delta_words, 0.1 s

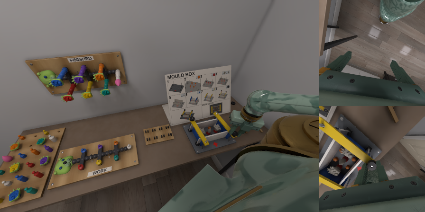R 368 492 319, 0 100 0, 94 0 -34, 25. L -463 452 -185, 0 100 2, 47 2 -88, 110. Base. Head -36 44. Camera 583, 0 70 72, 100 0 0

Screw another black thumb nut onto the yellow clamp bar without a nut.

R right 0 cw 30 close 25 L right 0 B500500500
